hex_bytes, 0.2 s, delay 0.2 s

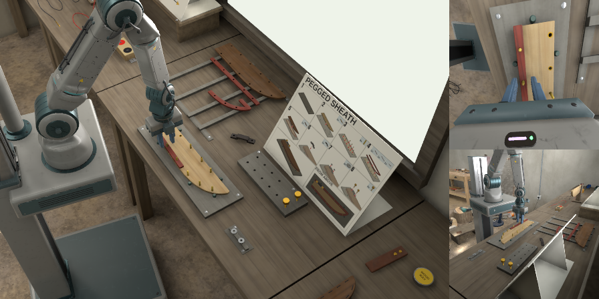R -203 1344 1222, 0 100 0, 86 0 51, 28. Base. Camera 2190, -1 75 66, 100 1 0

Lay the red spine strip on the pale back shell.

8E79F27D87FB7FD7E8BDF800800800
